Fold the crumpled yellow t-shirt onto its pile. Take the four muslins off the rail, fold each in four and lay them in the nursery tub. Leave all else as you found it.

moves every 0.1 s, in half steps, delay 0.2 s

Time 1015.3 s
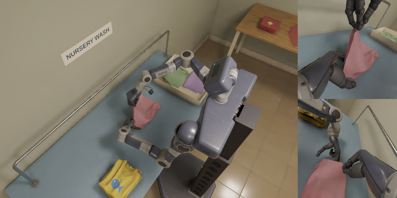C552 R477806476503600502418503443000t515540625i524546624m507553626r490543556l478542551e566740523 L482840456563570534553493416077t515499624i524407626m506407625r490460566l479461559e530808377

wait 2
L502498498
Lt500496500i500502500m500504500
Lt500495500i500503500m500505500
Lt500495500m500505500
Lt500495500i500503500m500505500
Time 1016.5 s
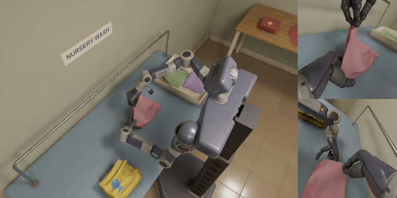C552 R477806476503600502418503443000t515540625i524546624m507553626r490543556l478542551e566740523 L484841457563570534553493416060t515490624i524413626m506417625r490460566l479461559e531808377

Lt500496500i500504500m500505500
Lt500496500i500504500m500505500
Lt500496500i500505500m500505500
Lt500496500i500505500m500505500
Lt500496500i500506500m500505500
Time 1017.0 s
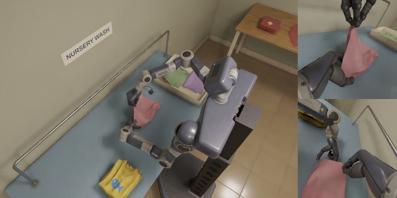C552 R477806476503600502418503443000t515540625i524546624m507553626r490543556l478542551e566740523 L484841457563570534553493416047t515484624i524419626m506425625r490460566l479461559e531808377

Lt500496500i500506500m500505500
Lt500496500i500506500m500505500
Lt500496500i500507500m500505500
Lt500496500i500507500m500505500
Lt500496500i500507500m500505500
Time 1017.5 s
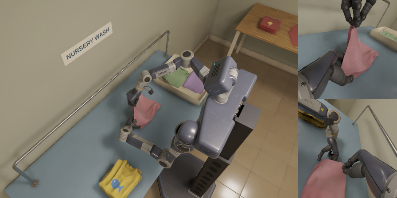C552 R477806476503600502418503443000t515540625i524546624m507553626r490543556l478542551e566740523 L484841457563570534553493416032t515478624i524428626m506433625r490460566l479461559e531808377

Lt500495500i500507500m500505500
Lt500495500i500507500m500505500
Lt500495500i500507500m500505500
Lt500495500i500507500m500505500
Lt500495500i500507500m500505500
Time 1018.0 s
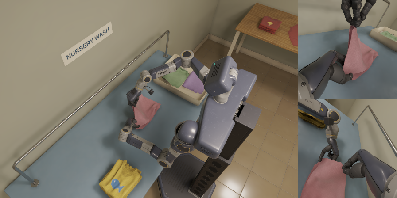C552 R477806476503600502418503443000t515540625i524546624m507553626r490543556l478542551e566740523 L484841457563570534553493416016t515471625i524439626m506441626r490460566l479461559e531808377

Lt500495500i499508499m500505500
Lt500495500i499508499m500506500
Lt500494500i500507499m500506500
Lt500494500
Lt500495499i499503499m500502499
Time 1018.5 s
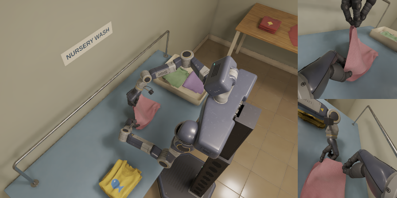C552 R477807476503600502418503443000t515540625i524546624m507553626r490543556l478542551e566740523 L484841457563570534553493416001t515465625i524449626m506449626r490460566l479461559e531808377

Lt500490497i498505499m500506497r500500499
Lt501484495i497508497m499509495r500500497l500500498
Lt501481493i496510496m499510494
Lt502480493r500500497l501500497
Lm499510495r500500497
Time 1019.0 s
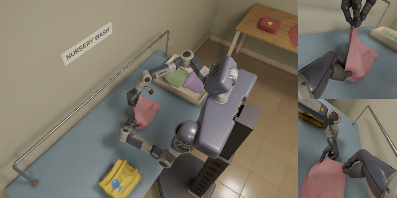C552 R477807476503600502418503443000t515540625i524546624m507553626r490543556l478542551e566740523 L484841457563570534553493416000t515465626i524451625m506450627r490460565l479461558e531808377

Lr500500497l501500498
Lr500500497l500500498
Lr500500497l500500498
Ll500500498
L502498500r500499497l500499498
hold
L502498498l500499499
Lr499499499l500499499
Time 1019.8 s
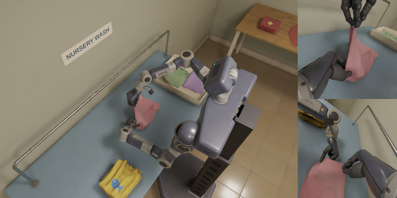C552 R477807476503600502418503443000t515540625i524546624m507553626r490543556l478542551e566740523 L484841457563570534553493416000t515465625i523452625m505451626r491460558l479460552e531808377

hold
Lr499498499l500499499
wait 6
R511492506500506502500 L503484496499502506500
R520484513497512506500 L505470497498504512500
R524480515497514508500e530480518 L506466499498502514500
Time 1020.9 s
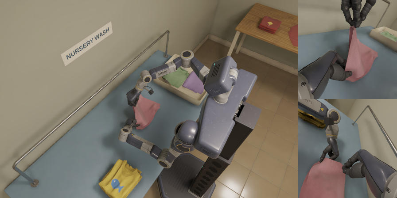C552 R478806476502600502417503445000t515540625i524546624m507553626r490543556l478542551e567739523 L484840456562571533553493415000t514465625i523452625m505450627r490458556l478458551e531808377

R526482514497514506500 L506466499498502514500
R524482515497514506500 L506466497498504512500
R522482513497514506500 L505468497498504512500
R522482513497514506500 L505468497500502512500
R524484513497516504500 L505468497500502512500
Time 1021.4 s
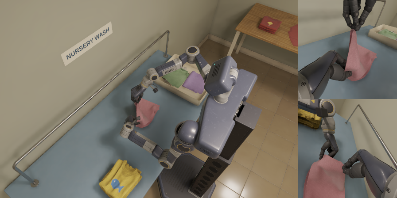C552 R484801480496600499410496457000t515540625i524546624m507553627r490543556l478542551e576734528 L484831456553579530551498414000t514465625i523452625m505450627r490458556l478458551e532808377

R524484515497516504500 L506466497498504514500
R522482513497512506500 L504468499498504512500
R515488508499508504500e518484504 L504482499499502506500
L502494498500500502500
hold
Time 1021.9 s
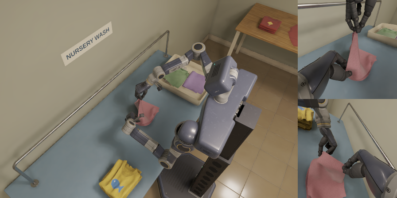C552 R489797484491600497406491468000t515540625i524546624m507553627r490543556l478542551e584729531 L485823456545585528549503413000t515465625i523451625m505451626r490458556l478458551e533808376

hold
hold
hold
hold
hold
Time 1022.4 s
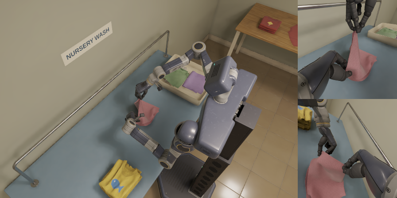C552 R489797484492600497405491469000t515540625i524546624m507553627r490543556l478542551e584729531 L485823456545585528549503413000t515465625i523451625m505451626r490458556l478458551e533809376

R508486499500504502500 L501478494501502508500
R514474500499508504500 L501454490500506514500
R516468500499510506500 L504446488500508516500
R518468500499512506500 L504446488502508516500
R518466499499512504500 L504448488502508516500
R518468499499510504500e520474501 L504448488500506516500
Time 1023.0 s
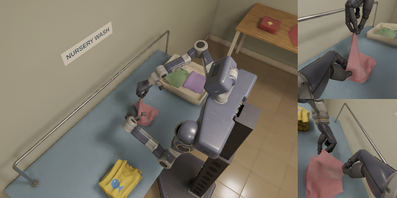C552 R492792484488599497404488474000t515540625i524546624m507553627r490543556l478542551e589725532 L485814454537589527545508411000t515465625i523451625m505451626r490458556l478458551e531808377

R519468497499510504500 L506448489500506516500
R521466497499512504500 L508448489500508516500
R521466497499510504500 L508450489500508514500
R521466497499510504500e525500506 L507450491502508514500
R523464495499512504500e525514508 L509450491502508516500
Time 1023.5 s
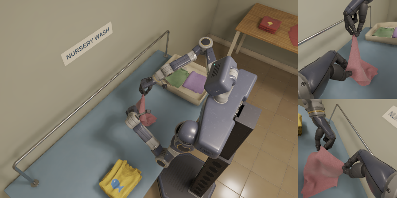C552 R496783484484599498402484485000t515540625i523545624m507553627r490543556l478542551e595719532 L486800451524594525537514408000t515465625i523451625m505451626r490458556l478458551e526806378

R523464493499512504500e522510505 L511448491502508516500
R521466493499510504500e518512504 L511448491502506516500
R521464491499510506500e518516504 L511448493502506516500
R523464491499512506500t501502500i500504501m499500500r500499503l501499503e516508502 L513450494504508515500
R524462489501512504500r500498506l501498505e510508503 L515452492506510515500
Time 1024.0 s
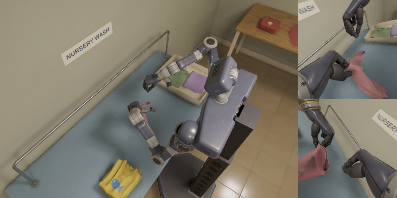C552 R502773483479598499402479495000t514542625i524546624m507550625r490543556l478542551e601722533 L487786449511596525528521406000t515465625i523451625m505451626r490458556l478458551e519804381

R526462489501510504500t501504499i500502500m499499499r500498507l501498506e506512501 L516450490506510515500
R526462487501512504500m500498499r500499503l500499503e506506503 L516450490506508517500
R528460488501512504500r500500502l500500502e502502500 L517450490506508517500
R528460486501512504500i499499500e499508504 L519452491506508515500
R530460486499512504500e498500500 L519452491506508515500
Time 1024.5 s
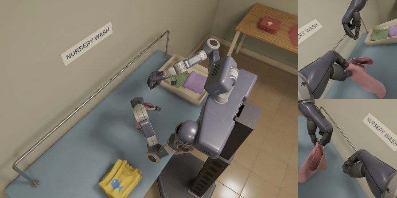C552 R508763481474597502404474507000t514542625i524550625m506551626r490541563l479539557e604724534 L491773448498596529517529406000t515465625i523451625m505451626r490458556l478458551e512800383

R530458484499512504500e494498501 L519452491506508515500
R530456484501512504500e486502502 L521452491506508517500
R528460484501510504500e480504499 L521456491506508515500
R517476490e486502498 L513472494503506508500
R507492495500502500500
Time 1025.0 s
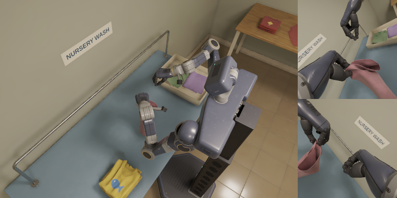C552 R516751477470595505406470517000t514542625i523550625m506551626r490541563l479540557e601725534 L495759446485592535504536407000t515465625i523451625m505451626r490458556l478458551e504794386

hold
R500500498
hold
hold
R500498498
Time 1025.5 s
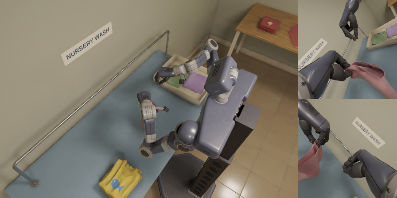C552 R518749477470595506407469519000t514542625i523550625m506551626r490541563l479540557e600724534 L496757445484592536502537407000t515465625i523451625m505451626r490458556l478458551e503793387

hold
hold
hold
hold
hold
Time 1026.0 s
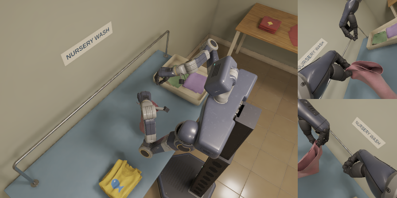C552 R517749477470595506407469519000t514542625i523550625m506551626r490541563l479540557e600724534 L496757445484592536502537407000t515465625i523451625m505451626r490458556l478458551e503793387

hold
hold
hold
hold
hold
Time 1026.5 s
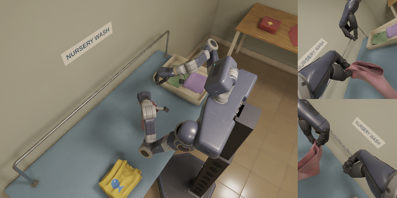C552 R517749477470595506407469519000t514542625i523550625m506551626r490541563l479540557e600724534 L496757445484592536502537407000t515465625i523451625m505451626r490458556l478458551e503793387

hold
hold
hold
hold
hold
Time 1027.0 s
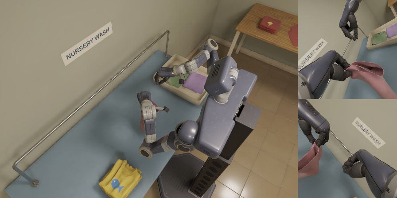C552 R517749477470595506407469519000t514542625i523550625m506551626r490541563l479540557e600724534 L496757445484592536502537407000t515465625i523451625m505451626r490458556l478458551e503793387

hold
hold
hold
hold
hold
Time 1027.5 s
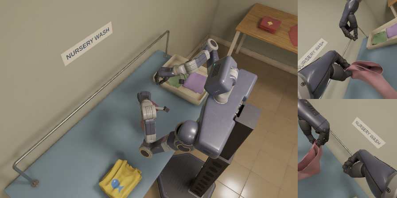C552 R517749477470595506407469519000t514542625i523550625m506551626r490541563l479540557e600724534 L496757445484592536502537407000t515465625i523451625m505451626r490458556l478458551e503793387

hold
hold
hold
hold
hold
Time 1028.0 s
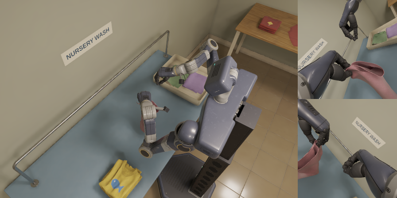C552 R517749477470595506407469519000t514542625i523550625m506551626r490541563l479540557e600724534 L496757445484592536502537407000t515465625i523451625m505451626r490458556l478458551e503793387

hold
hold
hold
hold
hold
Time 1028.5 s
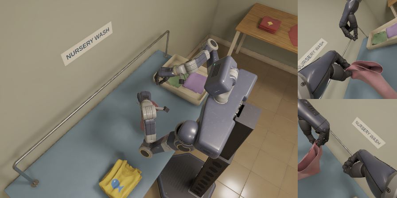C552 R517749477470595506407469519000t514542625i523550625m506551626r490541563l479540557e600724534 L496757445484592536502537407000t515465625i523451625m505451626r490458556l478458551e503793387

hold
hold
hold
hold
hold
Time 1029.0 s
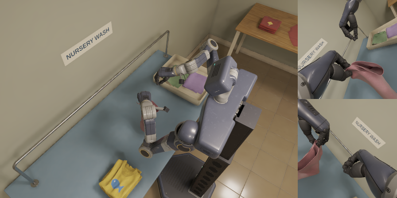C552 R517749477470595506407469519000t514542625i523550625m506551626r490541563l479540557e600724534 L496757445484592536502537407000t515465625i523451625m505451626r490458556l478458551e503793387

hold
hold
hold
hold
hold
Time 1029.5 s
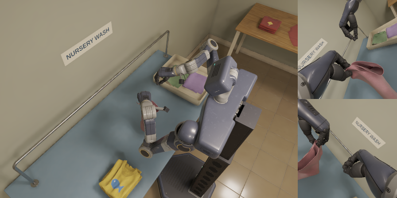C552 R517749477470595506407469519000t514542625i523550625m506551626r490541563l479540557e600724534 L496757445484592536502537407000t515465625i523451625m505451626r490458556l478458551e503793387

hold
hold
hold
hold
hold
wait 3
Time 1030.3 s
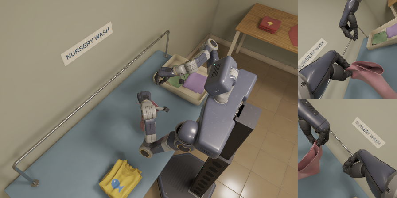C552 R517749477470595506407469519000t514542625i523550625m506551626r490541563l479540557e600724534 L496757445484592536502537407000t515465625i523451625m505451626r490458556l478458551e503793387

hold
hold
hold
hold
hold
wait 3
